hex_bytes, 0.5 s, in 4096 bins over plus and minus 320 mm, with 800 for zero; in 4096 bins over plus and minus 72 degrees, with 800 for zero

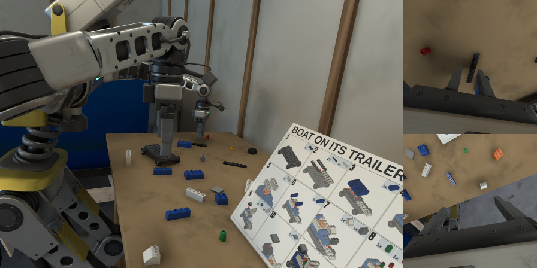R -62 179 565, 0 100 0, 18 0 -98, 110. L 28 365 1280, 0 100 0, -23 0 -97, 34. Base. Camera 419, 2 27 96, 100 -9 0

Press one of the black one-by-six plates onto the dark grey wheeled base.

8008008008008008000007B884288180380E80EB17800800800
